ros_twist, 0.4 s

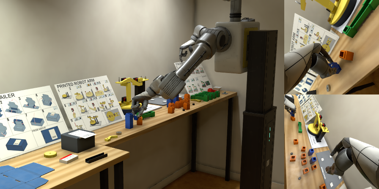R 526 -297 321, 0 1 -100, 76 65 0, 26, tips 14 21 134, 16 80 135, 7 47 80, -11 44 71. L 467 386 68, 4 47 -88, -100 7 -1, 7, tips 16 -35 133, 16 -69 135, 7 -48 67, -11 -47 60. Base. Camera -759 2057 604, 57 -80 -20, -82 -58 0

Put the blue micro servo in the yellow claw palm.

right_twist: {linear: {x: 0.000, y: 0.001, z: 0.000}, angular: {x: 0.00, y: 0.00, z: 0.00}}
right_gripper: {position: 0.026}
right_thumb: {thumb_x: 0.000, thumb_y: 0.000, thumb_z: 0.000}
right_index: {index_x: 0.000, index_y: 0.000, index_z: 0.000}
right_middle: {middle_x: 0.000, middle_y: 0.000, middle_z: 0.000}
right_ring: {ring_x: 0.000, ring_y: 0.000, ring_z: 0.000}
left_twist: {linear: {x: 0.085, y: -0.134, z: 0.187}, angular: {x: 0.01, y: 0.00, z: 0.02}}
left_gripper: {position: 0.000}
left_thumb: {thumb_x: 0.000, thumb_y: 0.000, thumb_z: 0.000}
left_index: {index_x: 0.000, index_y: 0.000, index_z: 0.000}
left_middle: {middle_x: 0.000, middle_y: 0.000, middle_z: 0.000}
left_ring: {ring_x: 0.000, ring_y: 0.000, ring_z: 0.000}
cmd_vel: {linear: {x: 0.000, y: 0.000}, angular: {z: 0.000}}
